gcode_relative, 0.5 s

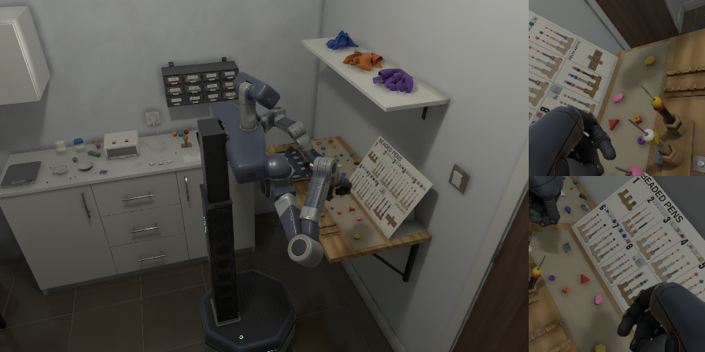R 321 -232 1091, 0 0 -100, 87 50 0, 12, tips 18 28 106, 17 66 108, 6 43 74, -10 40 66, -21 39 60. L 350 33 1004, 0 0 -100, -65 76 0, 13, tips 17 -27 106, 17 -67 107, 6 -43 73, -10 -40 65, -21 -39 59. Base. Camera -297 -1358 2062, 23 79 -57, 96 -28 0

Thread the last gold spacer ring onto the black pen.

T1 G91 G1 X-0.1 Y0.8 Z28.5 A0.0 B0.0 C0.0 S12.2
T2 G91 G1 X69.6 Y65.3 Z-4.9 A-0.4 B0.2 C9.7 S10.1
T2 M100 (thumb) 0.1 -3.2 -0.2
T2 M100 (index) 0.0 2.8 -0.2
T2 M100 (middle) 0.8 0.0 0.1
T2 M100 (ring) 0.9 -0.4 0.2
T2 M100 (little) -0.4 -0.8 0.5
